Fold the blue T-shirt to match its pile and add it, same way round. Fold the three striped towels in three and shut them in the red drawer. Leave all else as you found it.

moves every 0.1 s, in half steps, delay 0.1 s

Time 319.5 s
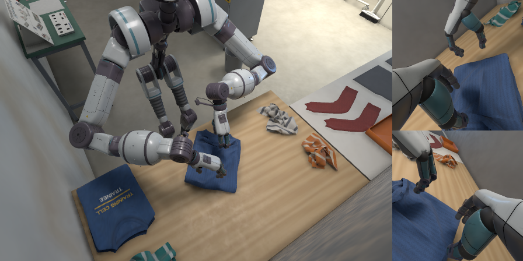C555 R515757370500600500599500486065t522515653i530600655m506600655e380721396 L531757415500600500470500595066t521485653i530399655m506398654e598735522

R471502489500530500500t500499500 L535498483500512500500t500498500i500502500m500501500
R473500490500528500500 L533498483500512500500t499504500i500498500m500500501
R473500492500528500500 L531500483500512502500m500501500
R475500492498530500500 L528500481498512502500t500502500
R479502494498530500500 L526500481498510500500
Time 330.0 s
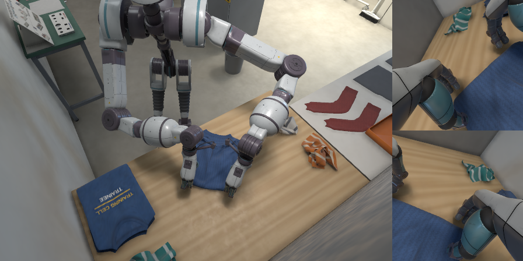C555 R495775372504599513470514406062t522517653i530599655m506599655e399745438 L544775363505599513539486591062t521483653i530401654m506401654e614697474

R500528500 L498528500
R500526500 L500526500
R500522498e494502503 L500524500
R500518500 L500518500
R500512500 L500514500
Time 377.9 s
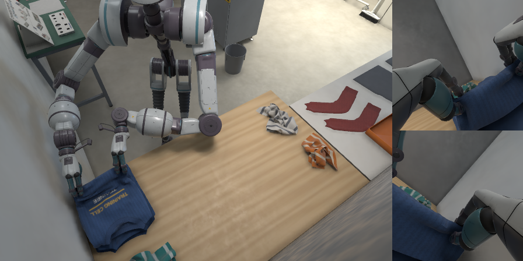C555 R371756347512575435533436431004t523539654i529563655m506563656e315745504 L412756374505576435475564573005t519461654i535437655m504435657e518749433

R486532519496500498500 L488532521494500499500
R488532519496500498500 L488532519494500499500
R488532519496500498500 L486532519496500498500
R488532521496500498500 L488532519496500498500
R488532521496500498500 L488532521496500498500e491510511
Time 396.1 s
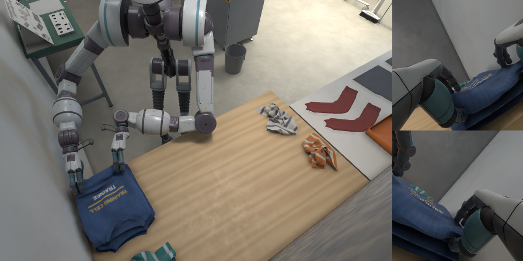C555 R365770357514571431531430435048t521525653i530593655m506595655e313745519 L406770384505571429478570568050t522477653i530406654m506407654e513761446

R498496502t500492500 L498494500500504500500i500501501
R500496502t500493500 L498496500t500501501
R500498502 L500496500500502502500t500498500
Rt500496501 L500496500t500497500
R500500500t500497501 L500498500500502500500
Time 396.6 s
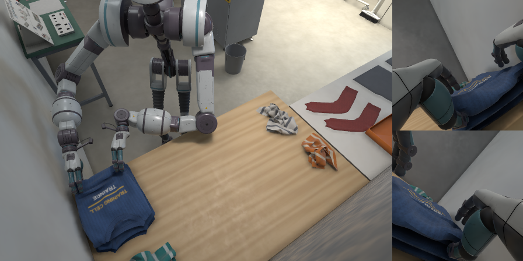C555 R364769357514571431531430435058t521517652i530596655m506596655e312745519 L406768384502571429480569569058t521483653i530404655m506404654e514760445

Rt501498501
Rt501499501
Rt501500501
R500500500t501500500 L500498502
R498490504t501501500 L500488504502504500500
R495478511502502502500 L499476506502508500500
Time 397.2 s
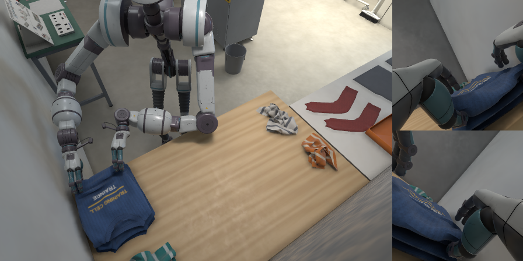C555 R364768358514571431531431435058t522518654i530596655m506596655e312745519 L406768384502571430481569569056t521481653i530404655m506404654e515760445

R494460517504502502500t500502500 L503458508504514502500e526482481
R494446521506500501500 L505446510506520501500e538476474
R498436518506500503500 L511436509508522499500e546472474
R505436512508502503500 L517434506508522499500e550470475
R516438503512502503500 L530434499510518499500e552468475
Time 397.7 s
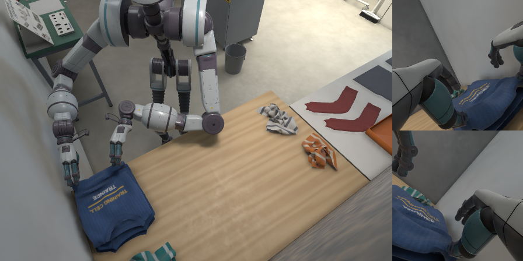C555 R363756362512574434532434432056t522519654i530596655m506596655e309741522 L407755387491574434492566575056t521481653i530404655m506404654e522756441

R524440496514500503500 L543438492510514497500e554466477
R531448491514500503500 L553446485510510495500e559466483
R535452489514500503500 L558450481510508495500e563462484
R535458487512500501500 L562456478510508497500e569462490
R535460485512500501500 L566458476508508497500e572460491
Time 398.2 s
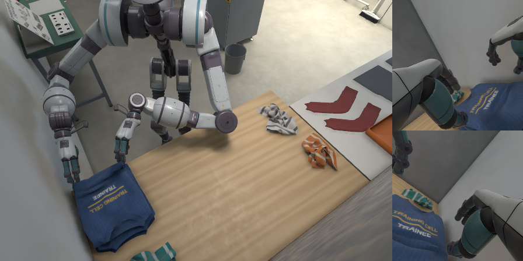C555 R370742361509582444533444424056t522519654i530596655m506596655e307738512 L419740384486580441502559580056t521481653i530404655m506404654e537747435

R537466483512500503500 L566464476508508497500e574460495
R539466482512500503500 L566464474510508497500e574456497
R541468482514502501500 L566466472510506495500e570454500
R538466480514502501500 L568466472512504495500e566452500
R540468480514500501500 L568468470514504495500e560454500
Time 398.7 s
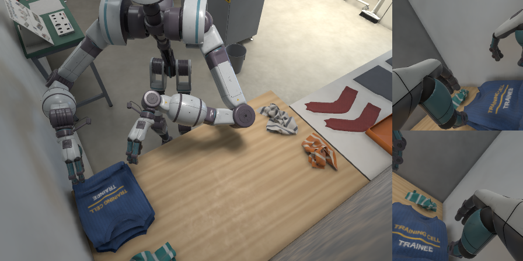C555 R380733357508588454533454418056t522519654i530596655m506596655e311738497 L436731377486585449510553584056t521481653i530404655m506404654e556735434

R540470480514500501500 L565468468514502495500e556454503
R540470478514500501500 L565470468512500495500e553452503
R540470478512500501500 L567470466512500495500e553450505
R540476478512500501500 L567476466514500495500e551456507
R542476476512502501500 L565474464512500495500e549456510
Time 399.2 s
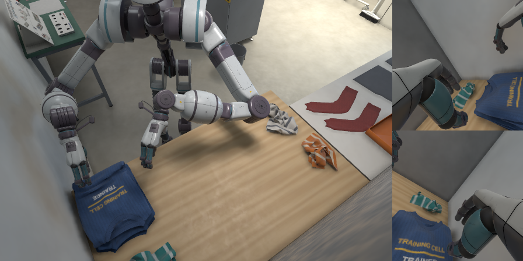C555 R391726352507593465533464413056t522519654i530596655m506596655e317735479 L454723369489591459514542590056t521481653i530404655m506404654e571723435

R542476474514502501500 L565476464512500497500e547456512
R542478474514500501500 L567478462512500497500
R542482474512500501500 L567482460512500495500
R542482472512502501500 L565484460512500495500
R540486474512500501500 L559486462512502497500
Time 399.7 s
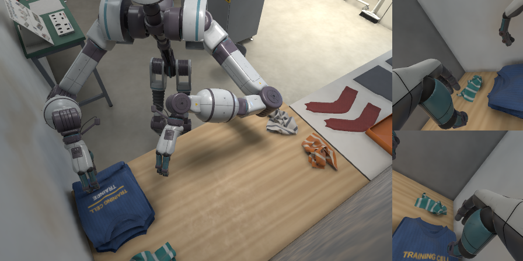C555 R402721345506597476532475409056t522519654i530596655m506596655e327732461 L472718360493595469516531594056t521481653i530404655m506404654e583712438

R534488477510500501500 L555488467510500497500
R526494481506500501500 L544494474506500497500e521476508
R519496488504500500500 L530496481504500498500
R509496493502500500500 L515498491
hold
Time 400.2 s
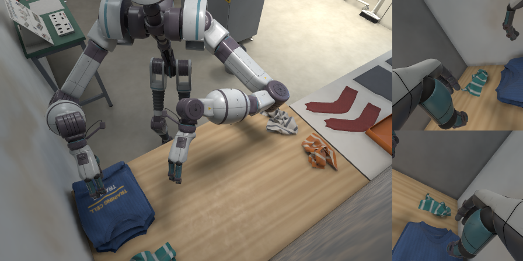C555 R409719341506598483532482407056t522519654i530596655m506596655e335728450 L483716353496597476517524595056t521481653i530404655m506404654e589706440

hold
hold
R496506504502504498500t499499500i500502500m500502500
R493512509502510496500t499496500i500505500m500505500
R489520513504516496500t500492500i500508500m500508500
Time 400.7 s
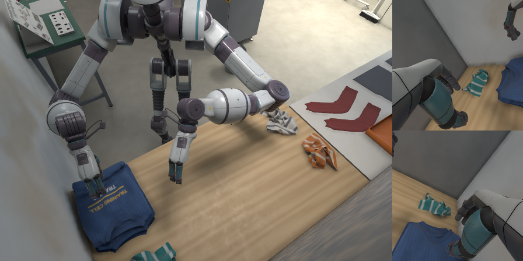C555 R409719341506599484530483406058t522519654i530597655m506597655e335728450 L483716353496597476517524595056t521481653i530404655m506404654e589705440

R486524517506520495500t500490500i500510500m500510500
R482528522505524493500t500489500i500511500m500511500
R480532524505526491500t500489500i500511500m500511500
R482534522505526491500t500488500i500511500m500511500
R482534522507526493500t500488500i500511500m500511500
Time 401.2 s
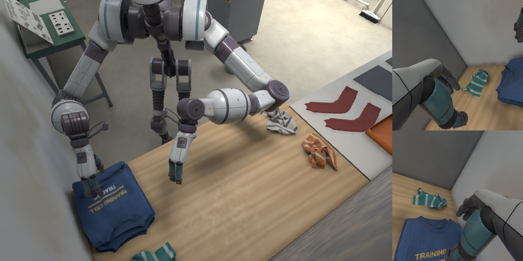C555 R404726346510599487509486401089t521504654i530613655m506613655e334734456 L483716353495597476517524595056t521481653i530404655m506404654e589705440

R482532522507528493500t500489499m500511499
R482532520507528493500t500490498i500510499m500511499e498518522
R484534520507526493500t500492498i500508499m500509500
R482534520505526493500t500495499
R484536522505528493500
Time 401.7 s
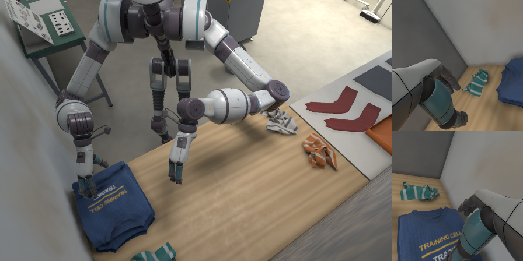C555 R400735352514598490484492402119t521487652i530629654m506629654e334740462 L483716353495597476517524595056t521481653i530404655m506404654e589705440

R484534520503528494500
R486532517501528494500
R484532518502528496500
R484532518500528496500
R485534515500528496500
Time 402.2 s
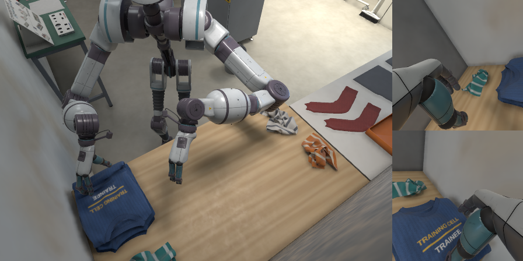C555 R395743357517598488458496409119t521486652i530628654m506631655e336747469 L483716353495597476517524595056t521481653i530404655m506404654e589705440

R485534515500528496500
R485534515500528496500
R486534517500528496500
R488536517502528496500e512520519
R488538517502528496500
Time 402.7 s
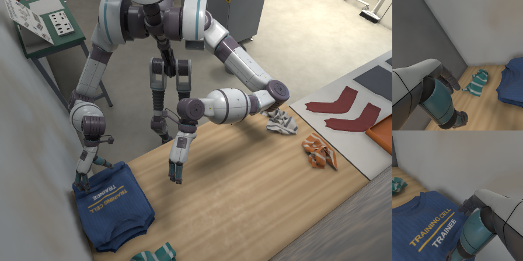C555 R391752361518597482436498423119t521486652i530628654m506631655e340754475 L483716353495597476517524595056t521481653i530404655m506404654e589705440

R486540517500528496500
R484546520500522498500
R486548521500516498500
R488548521500510500500
R490546519500508500500
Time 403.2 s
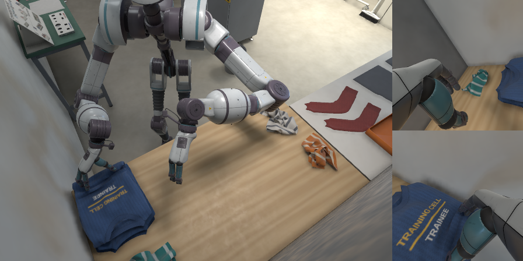C555 R388764366518596479422500437119t521486652i530628654m506631655e343760483 L483716353495597476517524595056t521481653i530404655m506404654e589705440

R489536513e492506525
R493526511
R496514504500502502500
hold
hold
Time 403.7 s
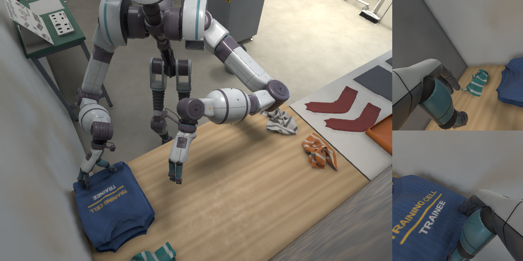C555 R386771369516596478420500440119t521486652i530628654m506631655e342762489 L483716353496597476517524595056t521481653i530404655m506404654e589705440

hold
Rt501500500m499499500
hold
R498502500
R498504502
R498506502
R498508502
R498510502
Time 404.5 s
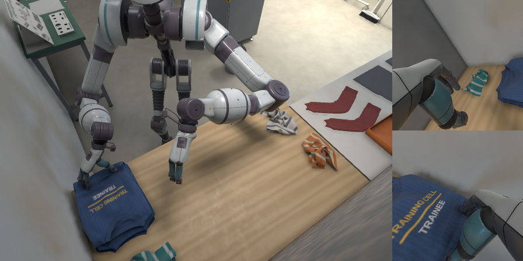C555 R386771369516596478420500440119t522486652i530628654m506630655e342762489 L483716353495597476517524595056t521481653i530404655m506404654e589705440

R498512504
R496514504t499500500m499500500
R496516504t499501500
R496516504
R496518504m497499500
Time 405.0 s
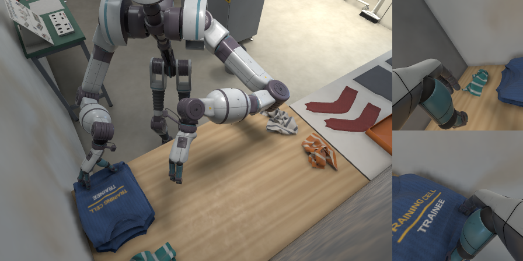C555 R385772370516596477420499440119t522485652i530628654m508631654e341762490 L484716353495597476517525595056t521481653i530404655m506404654e589705440

R496518504m496499500 L498500498
R496518504t498501500m495499501
R496518502t497502499
Rt497503500m494498502
hold
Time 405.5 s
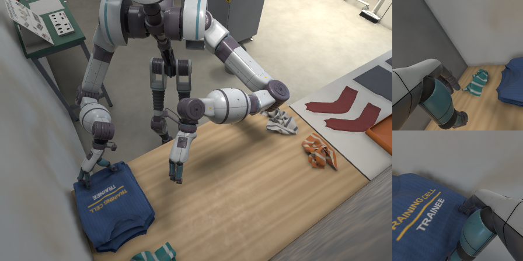C555 R385773370515596477420498439119t523486651i530628654m509632653e341762492 L484716353495597476517524595056t521481653i530404655m506404654e589705440

Rt497505501m493497502
Rt497506501
Rm492497501
Rt497505501
Rm492496501
Rt497504501
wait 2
Rt497505501
Rm494496501
Rt497504500
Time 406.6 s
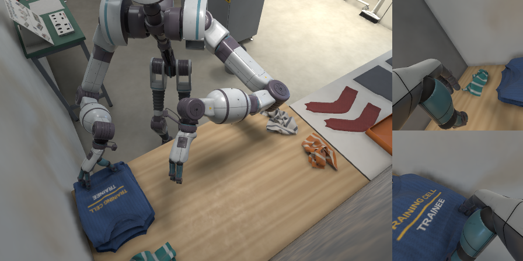C555 R385773370515596476421497439119t521489651i530628654m506631654e341762492 L484716353495597476517525595056t521481653i530404655m506404654e589705440

Rm494495501
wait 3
Rt497503501
Rm494495502
R498510502
R498500502t498503501
R498484500m495496501
R500466498t499502500m497497500e498490480
R504450496502498498500m500499500
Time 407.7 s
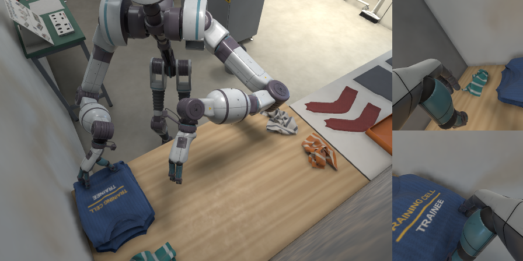C555 R384771370515596477420498440117t520490652i530628654m501628656e341762491 L483716353495597476517524595056t521481653i530404655m506404654e589705440

R506442495502492500500t501497500m504502499
R511442491500484504500t502495500m505503499
R515444487501476508500t502495500m504503499
R520448482501474508500
R524452480499474508500m501501500e487470463
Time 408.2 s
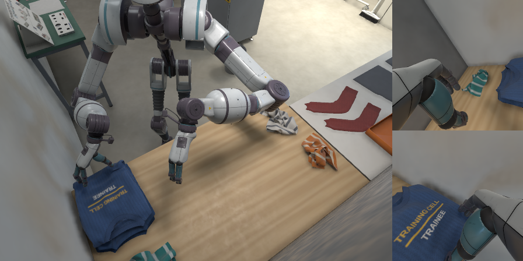C555 R387757368515597479427497431119t521487652i530628654m505629655e339757483 L483716353496597476517525595056t521481653i530404655m506404654e589705440

R532456477499474508500
R536456473499474508500
R538462472501476506500
R534468473501478506500
R528478479498482504500
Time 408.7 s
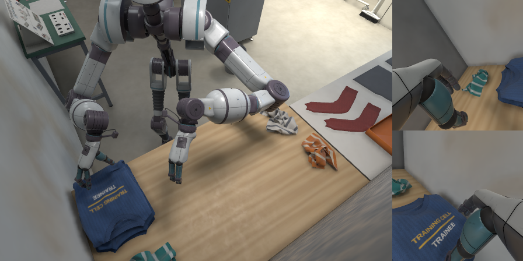C555 R395745362512598482446491416119t522486652i530628654m506630655e338750472 L483716353496597476517525595056t521481653i530404655m506404654e589705440

R523484484498488502500
R513490491
R506496495500498500500
R500502500500498500500
hold
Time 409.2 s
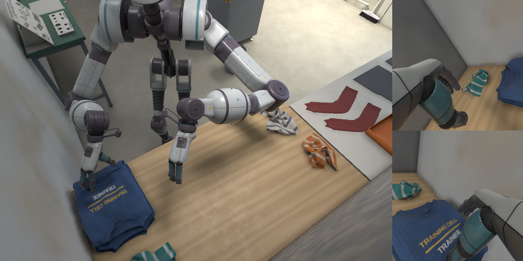C555 R400741358511598483454490412119t522486652i530628654m506630655e339748466 L483716353496597476517524595056t521481653i530404655m506404654e589705440

Rt500505501i500499500m500499500
R509500493500496500500t500509502i500495501m500496500 L504500502
R521502484500492502500t499511501i500493500m500492500 L508502503
R534502475500488502500t499511500i500494499m500490500 L517502506
R543500466498484504500t500511500i500495498m500489500e515488470 L521502510
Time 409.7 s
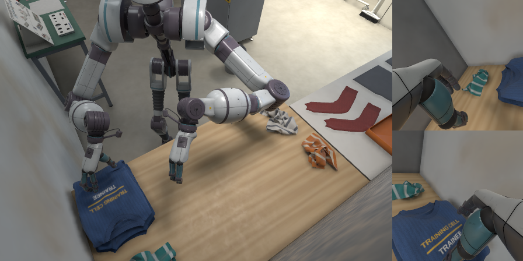C555 R402741357511598483457490410109t522495654i530621656m506626654e340747465 L484716353496597476517525595056t521481653i530404655m506404654e590705441

R552498457498478504500t500510500i500494499m500489500 L525502510
R558500452498474504500t500510500i500492500m500489500 L529502511500502500500
R562502450498474504500t500511500i500490500m500489500 L529504511
R563500448498474504500t500511500i500490500m500489500 L529504511
R561498448498472504500t500510500i500490500m500489500 L529506509
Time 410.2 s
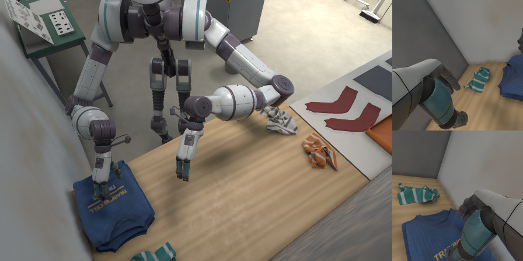C555 R415741346510598485476488404077t521511653i530609655m506608654e347744455 L491716356496597476518525595056t521481653i530404655m506404654e596703447

R561500448498472504500t500508500i500489500m500489500 L529506507
R559500446498472504500t500501500i500495500m500495500e528476459 L527506508
R559500446498472502500t500501500i500495500m500495500e530474459 L527506508502502500500
R557500445498472502500t500498500i500499500m500499500e532474459 L527506506
R559502446498472504500t500508499i500494499m500497499e538474458 L526506504
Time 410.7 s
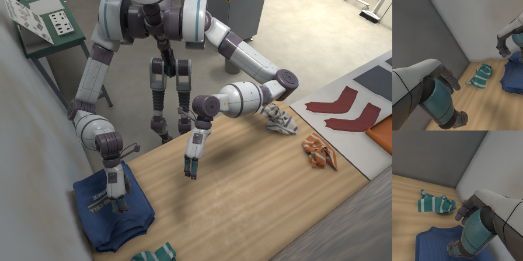C555 R431741332509599488502487401056t521520653i530596655m506595655e356737444 L498718358496597476518524595056t521481653i530404655m506404654e602701454

R559508444498476504500t500501500i500498500m500499500e543474460 L524510504
R557514445498476502500t500504500i500497500m500498500 L524510504500502500500
R555524447500478502500t500499500i500501500m500500501 L524514504
R552530449500478504500 L524516502500502500500
R552538451500480504500t500499500i500501500m500501500 L522518500
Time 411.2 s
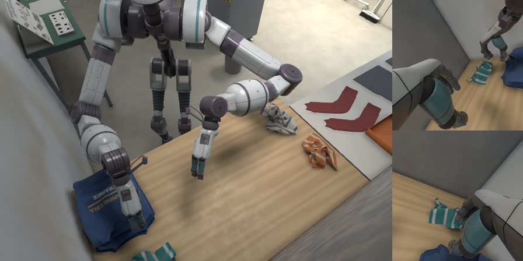C555 R446744318507599490525488404048t521524653i530592654m506593654e367730433 L505720359495597477520524595056t521481653i530404655m506404654e607698460

R548542451500480504500 L520518498500502502500
R546546452500480502500 L520520498
R544548454500480502500 L522518498500502500500
R540548458500482502500 L518520498
R537542460500484502500 L516516497
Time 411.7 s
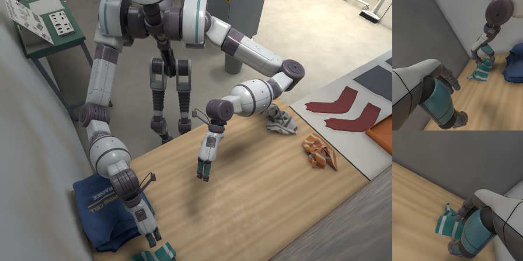C555 R459755305505600493543492410050t521523653i530593654m506594654e382724425 L510725359495597477521524595056t521481653i530404655m506404654e610697466

R527536469500488502500 L512514497
R520526478498490502500 L508510497500502500500
R511516489 L504508500
R504506496
R500500500500500500500
